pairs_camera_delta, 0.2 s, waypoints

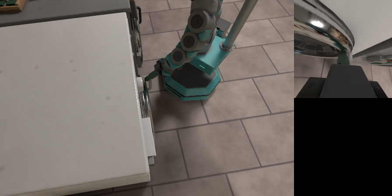R 3 -100 861, -63 34 70, -17 -94 31, 0. Camera 1277, -3 -46 -89

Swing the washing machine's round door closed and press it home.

position x=-11 y=-1 z=+0 rotation rx=+0.2 ry=-1.7 rz=+1.5
